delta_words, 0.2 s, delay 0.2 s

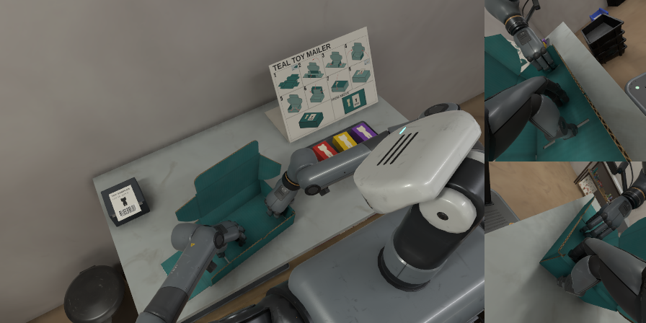R 56 1045 603, 4 96 27, -77 20 -60, 6, tips 16 33 123, 24 55 123, 6 54 122, -14 47 62. L -108 1055 482, -1 100 3, -78 1 -63, 49, tips 17 -15 124, 27 -79 124, 6 -80 124, -16 -81 121. Base. Camera 1074, -5 79 61, 100 7 0

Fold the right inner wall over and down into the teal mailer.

R right 1 down 3 away 2 tipnear 1 open 7t500497500i500503500m500503500r500500500 L down 13 near 3 tipnear 1 open 8t501504501i501492500m500500500r500500500 B500500500
